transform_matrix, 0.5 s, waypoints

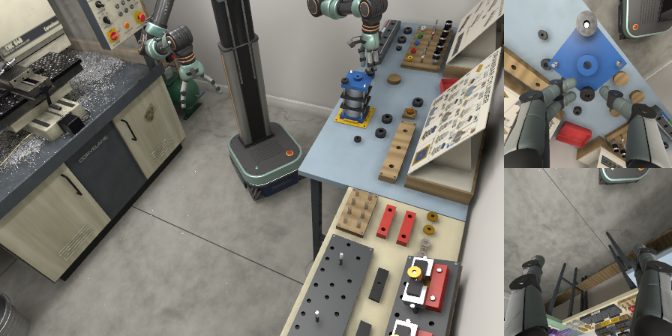R 438 -362 1097, 12 2 -99, 0 100 2, 126, tips 0 -75 146, 12 74 147, -12 74 147. L 616 263 1072, 0 0 -100, -98 21 0, 34, tips 0 26 146, 12 -25 146, -12 -25 147. Base. Camera 1553 -525 1866, -65 17 -74, 41 90 -15
right matrix: -0.993 -0.003 0.116 0.438 0.000 1.000 0.024 -0.362 -0.116 0.024 -0.993 1.097; gripper: 0.126; thumb: 0.000 -0.075 0.146; index: 0.012 0.074 0.147; middle: -0.012 0.074 0.147
left matrix: -0.206 -0.978 -0.004 0.616 -0.978 0.206 0.000 0.263 0.001 0.004 -1.000 1.072; gripper: 0.034; thumb: 0.000 0.026 0.146; index: 0.012 -0.025 0.146; middle: -0.012 -0.025 0.147
base: 0.000 0.000 0.000

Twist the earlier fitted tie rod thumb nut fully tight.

right matrix: -0.993 -0.003 0.117 0.438 0.000 1.000 0.023 -0.362 -0.117 0.023 -0.993 1.097
left matrix: 0.103 -0.995 0.000 0.619 -0.995 -0.103 0.003 0.288 -0.003 0.000 -1.000 1.065; index: 0.012 -0.024 0.146; middle: -0.012 -0.026 0.147
